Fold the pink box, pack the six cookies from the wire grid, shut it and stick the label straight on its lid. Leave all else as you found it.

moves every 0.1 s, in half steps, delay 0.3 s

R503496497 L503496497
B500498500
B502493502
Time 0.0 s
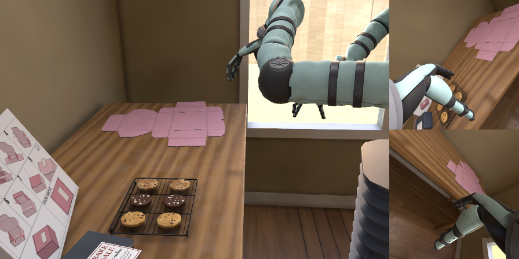C522 R599626582500600500406500534081t513490603i518589604m503590605e677538596 L536574518500600500594500466081t513510603i518411604m503410605e543557442

L501498499 B504485504
B505477505
B506470507
B508464508
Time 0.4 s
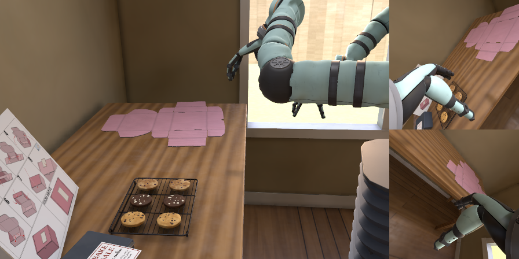C522 R599626583500600500406500534081t513490603i518589604m503590605e677538597 L536573519500600500594500466081t513510603i518411604m503410605e543556443

B510457510
B511451511
B512446512
B514442513
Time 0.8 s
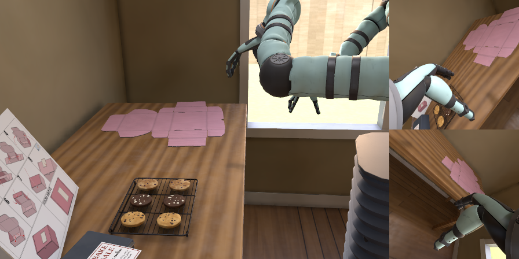C522 R599626594500600500405500532081t513490603i518589604m503590605e676538611 L537574530500600500595500468081t513510603i518411604m503410605e545557454

B515439514
B515435515
B515433516
B516432516
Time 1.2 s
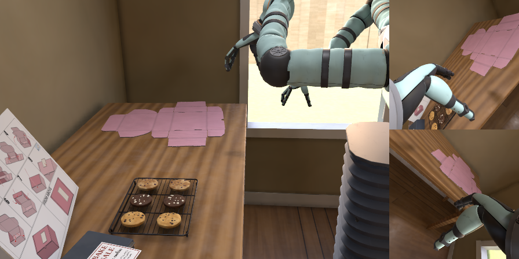C522 R596626619500600500404500528081t513490603i518589604m503590605e673538635 L537574552500600500596500472081t513510603i518411604m503410605e548557474

B516431516
B516431516
B516433515
B515435515
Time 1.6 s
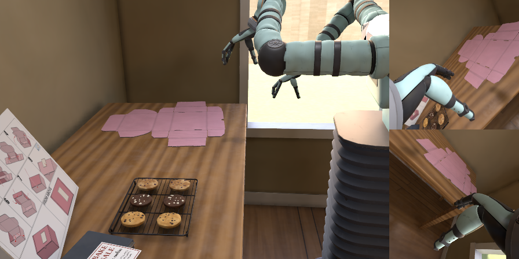C522 R592626647500600500403500523081t513490603i518589604m503590605e668538666 L537574577500600500597500477081t513510603i518411604m503410605e551557499

B514438514
B514442513
B513446512
B511451512
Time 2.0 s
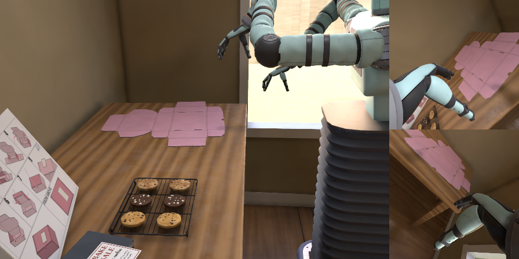C522 R588626671500600500402500519081t513490603i518589604m503590605e662538697 L535574599500600500598500481081t513510603i518411604m503410605e553557524

B510457510
B508463508
B507470507
B505476506
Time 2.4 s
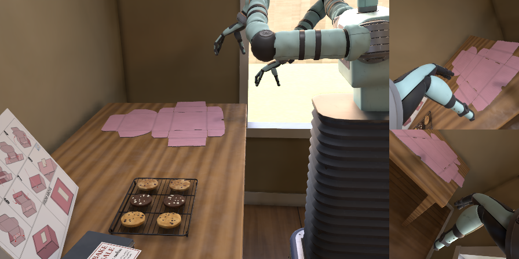C522 R582626695500600500401500515081t513490603i518589604m503590605e656538722 L532574621500600500599500485081t513510603i518411604m503410605e553557545

R502494496 B503484504
B502492502
hold
hold
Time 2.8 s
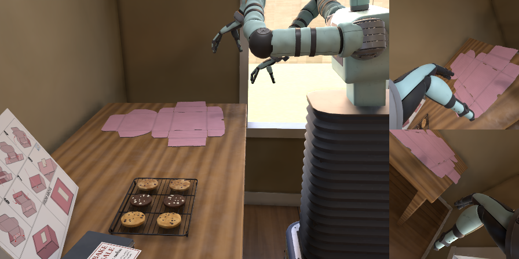C522 R579626707500600500401500513081t513490603i518589604m503590605e652538736 L531574631500600500599500487081t513510603i518411604m503410605e553557556

hold
hold
hold
hold
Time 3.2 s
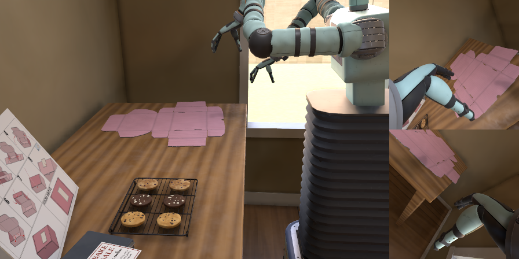C522 R578626707500600500401500513081t513490603i518589604m503590605e651538738 L530574631500600500599500487081t513510603i518411604m503410605e553557558

hold
hold
E502501
E519510
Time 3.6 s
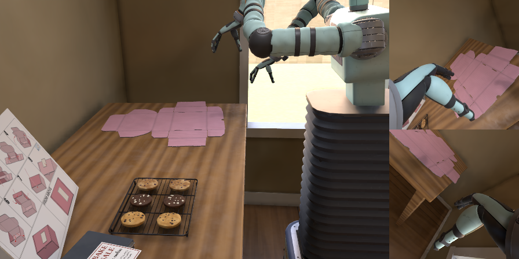C522 R578626708500600500401500513081t513490603i518589604m503590605e651538738 L531574632500600500599500487081t513510603i518411604m503410605e553556559

E547526
E575542
E589550
E582546
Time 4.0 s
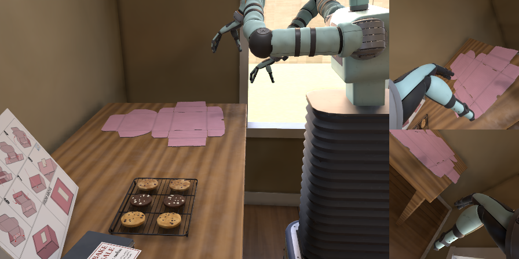C522 R578626707500600500401500513081t513490603i518589604m503590605e651538738 L531574632500600500599500487081t513510603i518411604m503410605e553557559

E556531
hold
hold
hold
